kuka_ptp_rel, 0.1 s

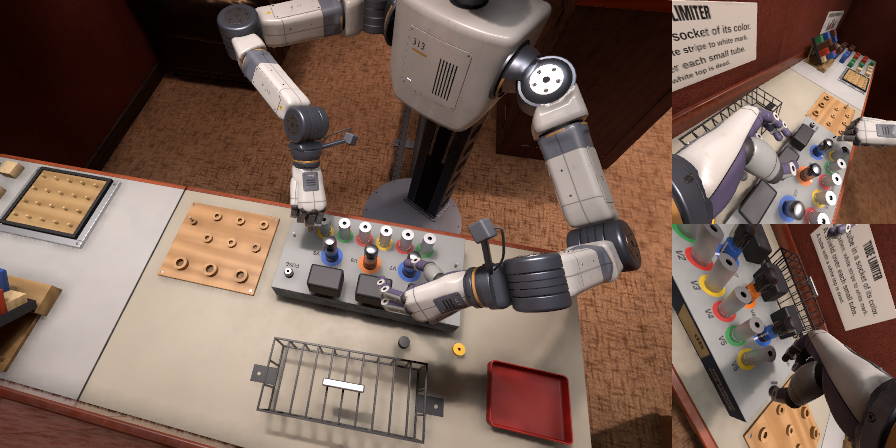R joints 92 33 -95 111 61 -57 24, 542 -18 131, 23 -15 -96, 53 85 0, 28, tips 15 17 125, 15 77 125, 6 44 76, -10 40 66, -22 39 59. L joints 51 54 -22 97 93 -80 40, 560 247 262, -19 -70 -69, -98 13 14, 40, tips 15 -19 124, 24 -74 125, 6 -75 125, -10 -40 66, -22 -39 60. Torso joints 668. Base. Camera 775 334 854, -32 -35 -88, -69 73 -4

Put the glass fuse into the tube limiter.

R: PTP_REL {A1 -1.35, A2 2.71, A3 -0.04, A4 -1.78, A5 1.86, A6 3.24, A7 -7.62}
R: GRIP(27.6)
R: SET_middle({middle_x 0.0, middle_y 0.4, middle_z -1.1})
L: PTP_REL {A1 -0.84, A2 0.20, A3 0.19, A4 0.11, A5 0.06, A6 0.50, A7 -0.45}
L: GRIP(39.7)
SET_torso({t1 4.5})
